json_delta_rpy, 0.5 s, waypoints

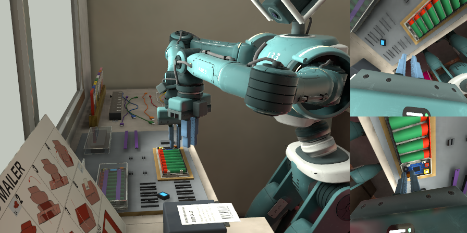R 381 -79 36, 0 0 -100, 100 0 0, 10. L 370 172 132, 0 0 -100, -78 -62 0, 13. Base. Camera 517 1170 485, -10 -96 -27, -99 11 0

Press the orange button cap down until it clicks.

{"right": {"position": {"x": 0.0, "y": 0.0, "z": 4.0}, "rotation": {"roll": 0.0, "pitch": 0.0, "yaw": -0.6}, "grip": 0.23}, "left": {"position": {"x": -0.4, "y": 0.0, "z": 0.1}}, "base": {"forward": -0.1, "left": -0.3, "turn_left": 0.0}}
